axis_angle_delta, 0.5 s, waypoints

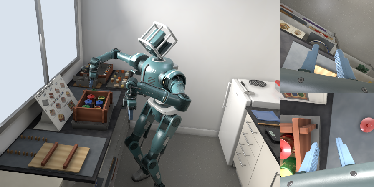R 400 -412 987, 17 -8 -98, -35 -94 2, 36. L 448 302 1087, 0 0 -100, 37 93 0, 34. Base. Camera 1108 1329 1838, -52 -73 -44, -83 55 6

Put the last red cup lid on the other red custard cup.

right position: -5.1 -12.2 -4.7; rotation: 0.29 0.72 0.62 11.6
left position: 0.0 0.0 0.0
base: 0.0 0.0 0.0
